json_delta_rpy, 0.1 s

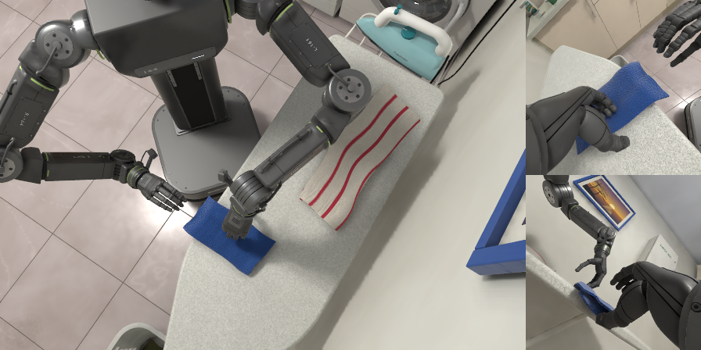R 401 -103 896, 74 56 -38, 30 23 92, 52, tips 13 7 104, 18 71 105, 3 72 105, -10 72 102, -23 74 92. L 491 27 920, -26 19 -95, -62 72 31, 46, tips 13 -10 104, 18 -69 105, 4 -69 105, -10 -69 102, -23 -71 92. Camera 693 37 2003, -25 8 -96, 31 95 -1

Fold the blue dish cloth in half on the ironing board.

{"left": {"position": {"x": 0.0, "y": -0.5, "z": -4.3}}}
